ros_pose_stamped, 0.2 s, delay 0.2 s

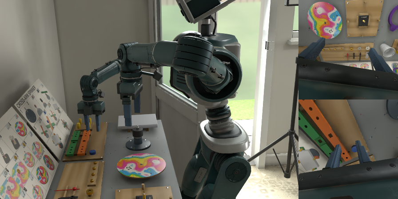R 498 -134 922, 0 1 -100, -96 27 0, 37. L 318 229 1108, 0 0 -100, 27 96 0, 110. Base. Camera 321 1279 1507, -5 -95 -31, -100 7 -3
right_pose: {position: {x: 0.4976, y: -0.1340, z: 0.9220}, orientation: {x: -0.604, y: 0.797, z: 0.002, w: 0.004}}
right_gripper: {position: 0.0371}
left_pose: {position: {x: 0.3183, y: 0.2286, z: 1.1082}, orientation: {x: 0.134, y: 0.991, z: 0.000, w: 0.000}}
left_gripper: {position: 0.1100}
base: {forward: 0.0000, left: 0.0000, turn_left: 0.000}

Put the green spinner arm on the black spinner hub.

right_pose: {position: {x: 0.5760, y: -0.1305, z: 0.9020}, orientation: {x: -0.685, y: 0.728, z: -0.003, w: 0.007}}
left_pose: {position: {x: 0.3183, y: 0.2287, z: 1.1081}, orientation: {x: 0.134, y: 0.991, z: -0.001, w: 0.000}}
base: {forward: -0.0001, left: 0.0000, turn_left: 0.000}
